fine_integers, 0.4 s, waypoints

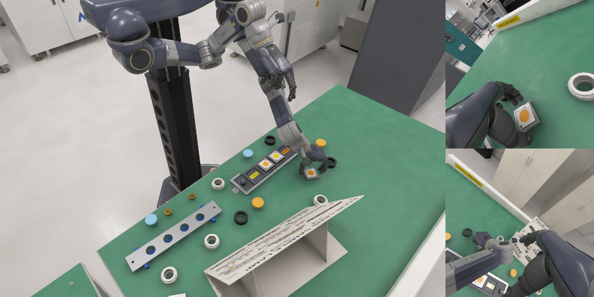R 420 83 377, 0 0 -100, 100 0 0, 96, tips 15 -12 123, 23 106 124, 6 106 125, -10 41 66, -21 39 59. L 568 169 29, -1 0 -100, -54 -84 0, 60, tips 15 -9 124, 24 -85 125, 6 -84 126, -10 -40 66, -22 -39 60. Base. Camera 891 -544 906, -53 45 -72, 66 75 -3
42016,8272,37728,22213,22216,-46,9600,1505,-1229,12299,2323,10553,12429,610,10630,12534,-969,4051,6643,-2148,3888,5947,56820,16910,2917,30130,-8839,-156,6002,1458,-946,12444,2357,-8479,12525,621,-8418,12551,-1002,-3983,6565,-2170,-3874,5991,0,0,0

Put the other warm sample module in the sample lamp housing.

42014,8276,37724,22212,22216,-52,9600,1492,-1200,12307,2262,10562,12425,543,10631,12533,-973,4067,6647,-2049,3847,6005,56846,16924,2049,30127,-8845,-136,4960,1538,-1164,12400,2455,-8166,12527,618,-8209,12498,-997,-4052,6603,-2115,-3929,5994,10,3,3
